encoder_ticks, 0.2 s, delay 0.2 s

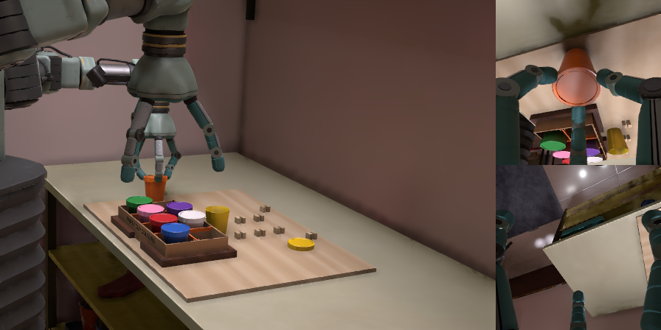R joints 112 4 -87 84 -109 119 131, 448 57 311, 0 0 -100, 0 100 0, 142, tips 0 -82 147, 71 41 147, -71 41 147. L joints 101 126 -100 77 -122 108 -15, 44 730 75, 10 -12 -99, 39 92 -8, 49, tips 0 31 145, 30 -17 146, -28 -16 146. Torso joints 361. Base. Camera 1019 -914 598, -40 88 -25, 90 42 6
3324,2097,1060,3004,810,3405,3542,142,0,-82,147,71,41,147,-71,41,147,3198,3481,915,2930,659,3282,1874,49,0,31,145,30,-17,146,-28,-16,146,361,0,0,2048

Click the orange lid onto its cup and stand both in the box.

3324,2097,1060,3004,810,3405,3542,142,0,-82,147,71,41,147,-71,41,147,3183,3495,907,3034,582,3243,1986,34,0,8,136,-5,1,127,6,0,127,361,0,0,2048
